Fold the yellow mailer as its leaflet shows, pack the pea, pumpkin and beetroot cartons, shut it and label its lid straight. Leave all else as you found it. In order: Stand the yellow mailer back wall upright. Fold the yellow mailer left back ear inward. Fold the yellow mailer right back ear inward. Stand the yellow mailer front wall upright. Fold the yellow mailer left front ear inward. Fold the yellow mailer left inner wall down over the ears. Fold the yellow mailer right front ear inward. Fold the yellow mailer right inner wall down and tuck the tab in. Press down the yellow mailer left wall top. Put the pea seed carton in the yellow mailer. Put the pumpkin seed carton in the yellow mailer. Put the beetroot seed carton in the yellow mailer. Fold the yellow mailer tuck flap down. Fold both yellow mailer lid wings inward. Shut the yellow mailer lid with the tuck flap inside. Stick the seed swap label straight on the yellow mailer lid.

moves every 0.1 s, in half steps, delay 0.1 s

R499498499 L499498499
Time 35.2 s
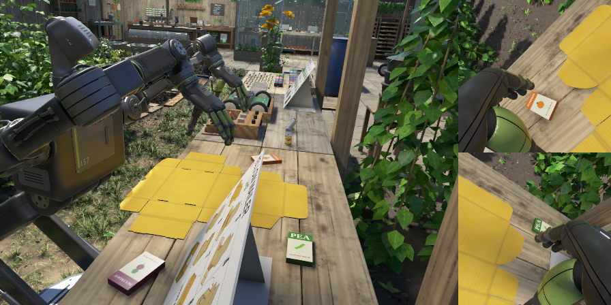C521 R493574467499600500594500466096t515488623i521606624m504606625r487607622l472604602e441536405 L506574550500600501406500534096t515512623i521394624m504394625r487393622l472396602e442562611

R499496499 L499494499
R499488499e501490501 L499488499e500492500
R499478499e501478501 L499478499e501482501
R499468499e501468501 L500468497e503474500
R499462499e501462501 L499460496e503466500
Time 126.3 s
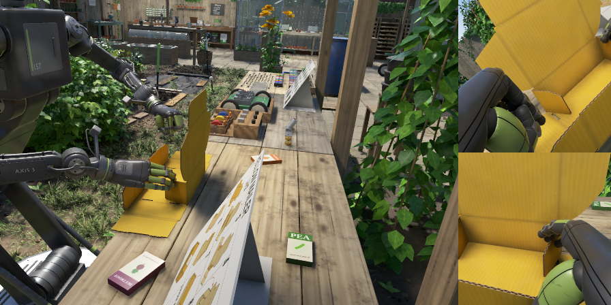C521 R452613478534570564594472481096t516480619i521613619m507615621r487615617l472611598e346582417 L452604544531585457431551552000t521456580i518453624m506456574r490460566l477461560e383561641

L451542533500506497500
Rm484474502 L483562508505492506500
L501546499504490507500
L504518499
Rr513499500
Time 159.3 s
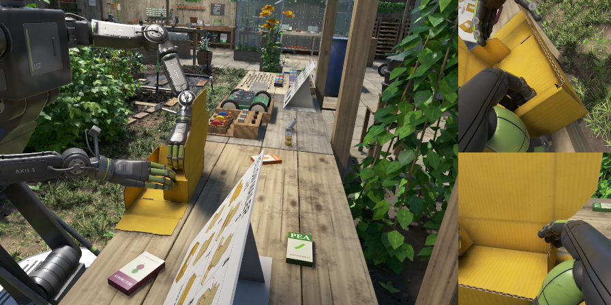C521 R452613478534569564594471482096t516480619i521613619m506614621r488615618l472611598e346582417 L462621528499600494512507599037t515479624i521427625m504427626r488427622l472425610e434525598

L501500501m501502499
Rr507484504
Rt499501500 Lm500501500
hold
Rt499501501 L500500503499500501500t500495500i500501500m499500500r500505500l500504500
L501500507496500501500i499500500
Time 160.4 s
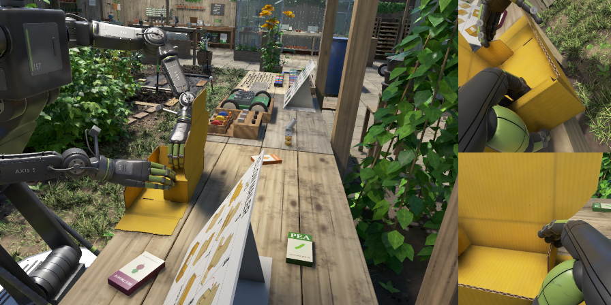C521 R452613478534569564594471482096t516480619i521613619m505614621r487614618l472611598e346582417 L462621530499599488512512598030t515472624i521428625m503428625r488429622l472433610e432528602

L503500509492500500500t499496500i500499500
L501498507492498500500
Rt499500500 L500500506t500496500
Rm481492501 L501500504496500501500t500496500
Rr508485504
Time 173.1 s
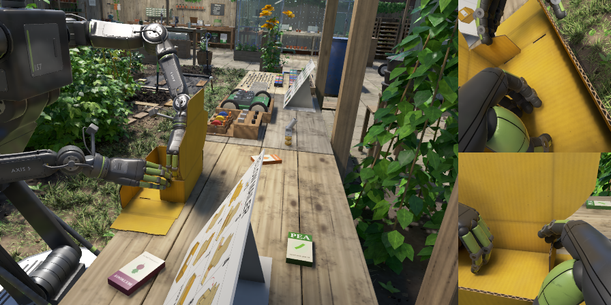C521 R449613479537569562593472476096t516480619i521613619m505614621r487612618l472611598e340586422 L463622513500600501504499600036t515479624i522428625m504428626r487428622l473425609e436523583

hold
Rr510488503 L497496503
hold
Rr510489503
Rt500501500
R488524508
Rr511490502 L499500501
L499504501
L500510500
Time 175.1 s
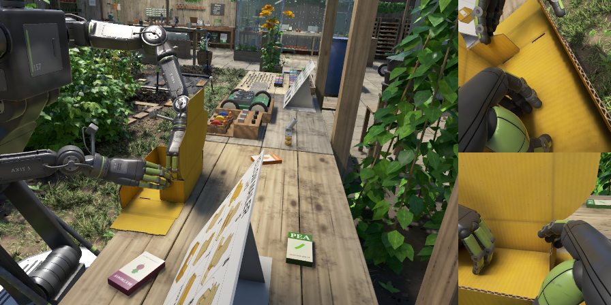C521 R449613479537569562593472476096t516480619i521613619m505615621r487614617l472611598e341586422 L463623513500600501504499600036t515479624i521429625m504429625r487428622l473425609e436525583

R491490505504500513500t500496498m483484500r513497499 Lt501493499
R494476503t497499499m485484500r513497500 Lt500497500i499502500m500499500
R496466501t499500500m487487500r514498500 Lt500499500i499500500
R494462500499496501500t500501500m488492499r514498500 L498520507t500501500m500498500
R493466493493492498500m496506499r505502499 Lt500502500i499499500
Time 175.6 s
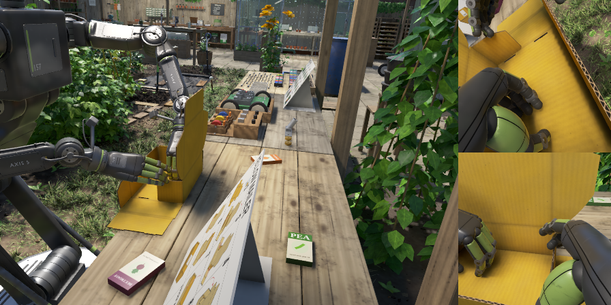C521 R448608479533570563594477476096t514476617i521617618m498604621r488614617l472614595e341584420 L463623513499600501504499600028t515474624i522431625m504430625r487428622l473425609e436525583

R486476485486488494500m502513498r500504498 Lt500503501i499498501
R479486478479484489500m504513498r499503498
R477492475475480488500m504509498 L498522507t500503501m500498501
R475492477475480488500m503504499
R475490477476480487500m503501499 L500522508
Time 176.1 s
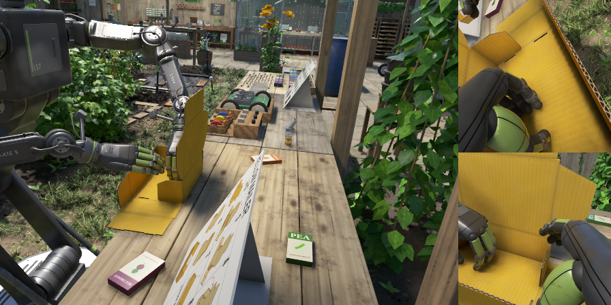C521 R443603473531577556594468492096t515477617i521617618m502616620r487617615l472614595e341574409 L463623513499600501504499600029t515474624i521431625m504429625r487428622l473425609e436525583

R475490477476480487500
R477490475475480488500r501501500 Lt500503501
R477492475475480488500
R477492478476482487500
R478492480478482488500
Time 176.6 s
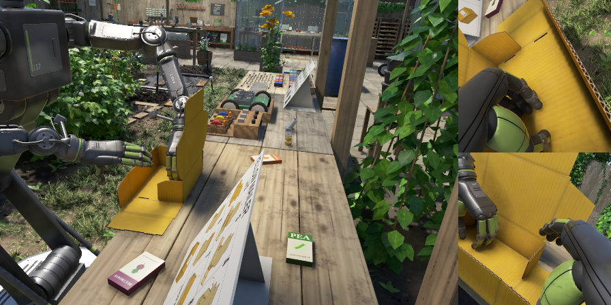C521 R436601466532585543589458518096t515477617i521617618m504617619r488618615l472614595e339557398 L463623513499600501504499600029t515474624i521431625m504429625r487428622l473425609e436525583

R486494488485488492500
R497498497
hold
hold
hold
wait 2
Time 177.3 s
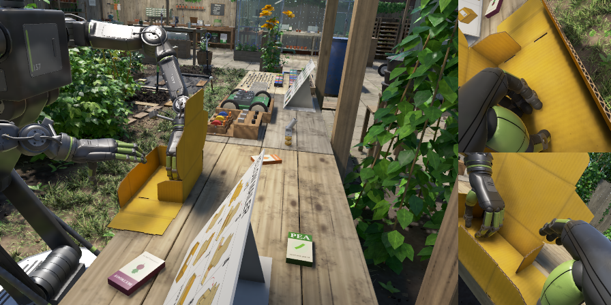C521 R433600463534587536584455530096t515477617i521617618m504617619r488618615l472614595e338550395 L463623513500600501504499600029t515474624i521431625m504429625r487428622l473425609e436525583

hold
Rt505503502i500502499
Rt533524505i502509495m500505499r499502500
Rt558555496i504518488m500517496r498507497l498502498
Rt557583476i505520485m500526491r497518490l493505495
Rt522594458i503514488m500529485r496519488l490509490
Rt483576461i502508493r497514490l491506493
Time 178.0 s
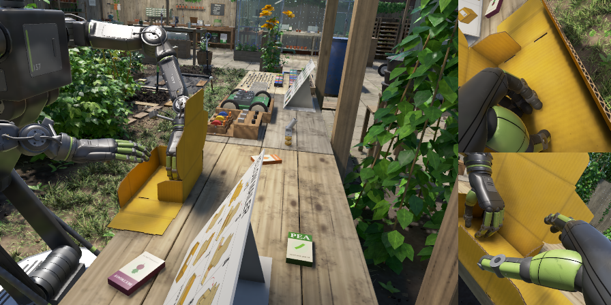C521 R433600463534587536584455530081t582543606i525637604m504640612r485632608l468616594e338550395 L463623513500600501504499600029t515474624i521431625m504429625r487428622l473425609e436525583

Ri501505494r498507494l494504495
Rt484515493i499499501m500500499
Rt494496504i493479518m499478516r500493506l499501499
Rt493480512i490448527m499431521r502454520l501480512
Rt484466511i493422520m501401489r505411501l510440510
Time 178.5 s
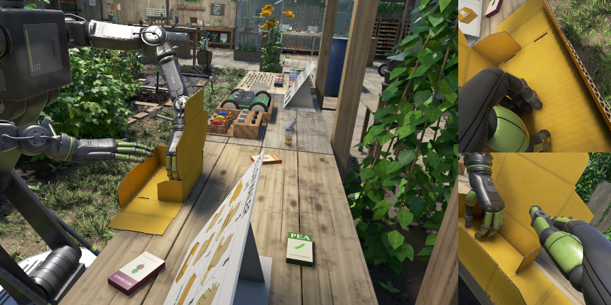C521 R433600463534587536584455530013t556594583i519619618m503625621r483627611l461615594e338550395 L463623513500600501504499600029t515474624i521431625m504429625r487428622l473425609e436525583

Rt472458502i497434508m503420459r507412462l515423481
Rt471462493i500461498m503462452r506448451l512446459
Rt480478494i501487498l508479464
Rt491489497i500497499m500499492l504498484
Rt497496499i500498500m500499498r500500494l502500494
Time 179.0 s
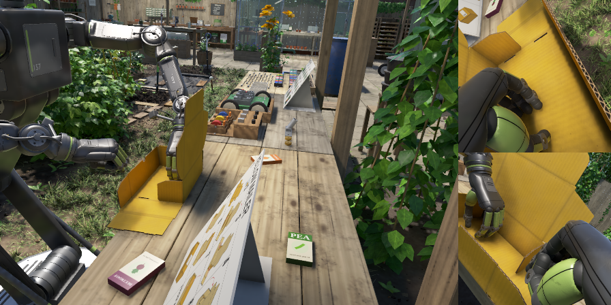C521 R433600463534587536584455530000t524548582i517553626m506544575r490540572l477538565e338550395 L463623513500600501504499600029t515474624i521431625m504429625r487428622l473425609e436525583

R494516503497502497500t498497498i500495499
R480546502495506491500r500501496l500500498
R476562501492512491500t499499499
R483554500492516497500i500499500
R504534499493516507500
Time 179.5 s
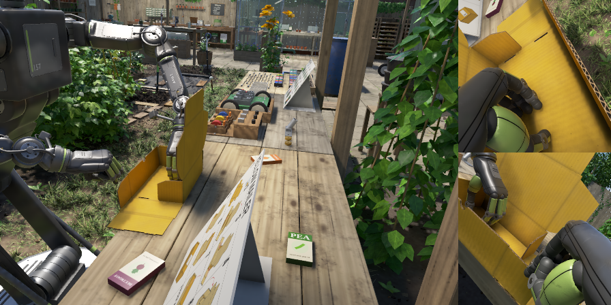C521 R429609462540587530584452527000t521544580i517547624m506543574r490540566l478538560e330560401 L463623513500600501504499600029t516474624i521431625m504429625r487428622l473425609e436525583

R528512498497514520500
R547498500501508530500
R557494502503502535500
R558496503503498538500
R555496512502496537500
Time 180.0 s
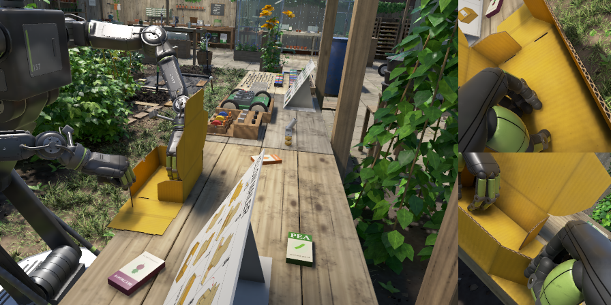C521 R438612462521594527594473520000t521544580i517546624m506543574r490540566l478538560e341564401 L463623513500600501504499600029t516474624i521431625m504429625r487428622l473425609e436525583

R552496520499498537500
R549498531495500538500
R541500538489500535500i500502501
R531504545482498531500
R521508549477496528500i500502501
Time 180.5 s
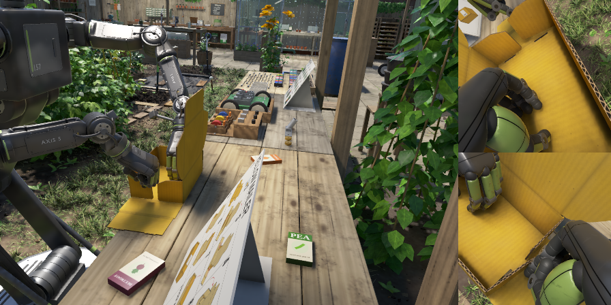C521 R449613468488597522597508522000t521544580i517547624m506543574r490540566l478538560e367567407 L463623513500600501504499600029t516474624i521431625m504429625r487428622l473425609e436525583

R513512554472496526500 L498520507
R504512560470496523500
R491516561470494520500i499501500
R477516560477494519500
R465508553487496515500
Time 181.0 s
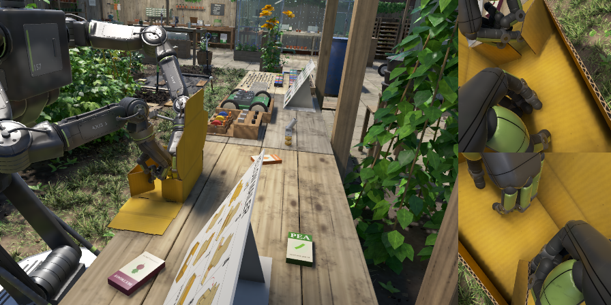C521 R449616482466594496592534521000t521544580i517549625m506543574r490540566l478538560e389570424 L463623513499600501504499600029t516474624i521431625m504429625r487428622l473425609e436525583

R466504537493498510500i500499500
R483500516496500504500i500498500
R494500505i500499500
hold
Ri500499500
hold
